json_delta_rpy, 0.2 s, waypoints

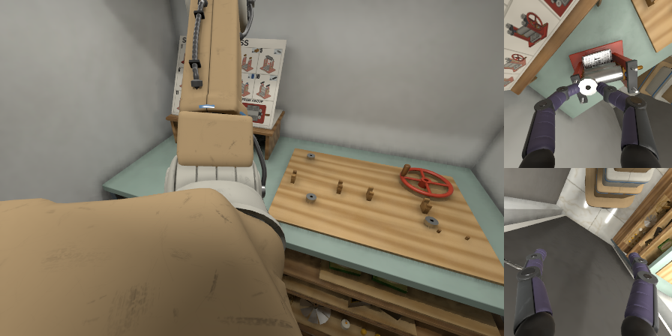R 347 -215 298, 0 0 -100, 0 100 0, 126, tips 0 -74 146, 0 74 147. L 42 750 270, -1 1 -100, 36 -93 -1, 23, tips 0 20 146, 0 -19 146. Base. Head 80 36. Camera 46 89 478, 14 79 -59, 99 -17 0

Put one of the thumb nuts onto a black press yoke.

{"right": {"position": {"x": 0.6, "y": -0.8, "z": -0.3}, "rotation": {"roll": 0.0, "pitch": -0.1, "yaw": 0.0}}, "left": {"position": {"x": -35.0, "y": 20.3, "z": -12.0}, "rotation": {"roll": 0.4, "pitch": 0.4, "yaw": 12.3}, "grip": 0.07, "thumb": {"thumb_x": 0.0, "thumb_y": -14.8, "thumb_z": -5.5}, "index": {"index_x": 0.0, "index_y": 22.0, "index_z": -9.1}}, "base": {"forward": 0.0, "left": 0.2, "turn_left": -0.1}}
